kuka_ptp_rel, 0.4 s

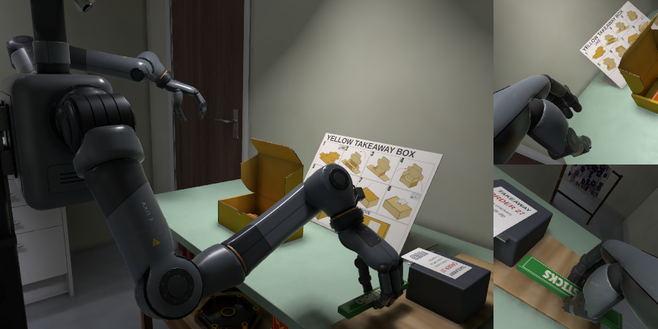R joints 3 32 5 106 -6 -103 86, 479 -514 864, 11 0 -99, 2 -100 1, 20, tips 17 25 123, 25 62 125, 6 61 125, -14 61 121. L joints 52 119 -42 138 96 -34 27, 514 269 1117, 19 -9 -98, -91 37 -20, 40, tips 17 -19 124, 26 -75 125, 6 -75 124, -15 -75 121. Torso joints 632. Base. Camera -109 -876 1261, 58 78 -23, 80 -60 2

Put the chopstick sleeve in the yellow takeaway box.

R: PTP_REL {A1 1.70, A2 -1.22, A3 -3.39, A4 10.51, A5 -1.14, A6 -9.58, A7 -2.31}
R: GRIP(6.0)
L: PTP_REL {A1 0.02, A2 -0.09, A3 0.08, A4 -0.01, A5 -0.06, A6 -0.13, A7 0.09}
L: GRIP(39.9)
